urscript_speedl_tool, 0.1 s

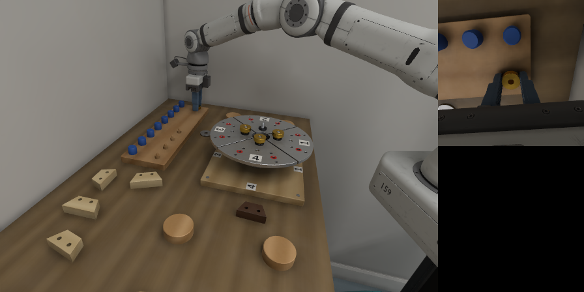R -61 355 887, 0 100 0, 24 0 97, 27. Base. Camera 388, 3 51 86, 100 -6 0

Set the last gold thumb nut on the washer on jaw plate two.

speedl(in_tool([0.001, 0.000, -0.042, 0.00, 0.00, 0.00]), a=5)
rq_move(254)
set_base([0.000, 0.000, 0.00])
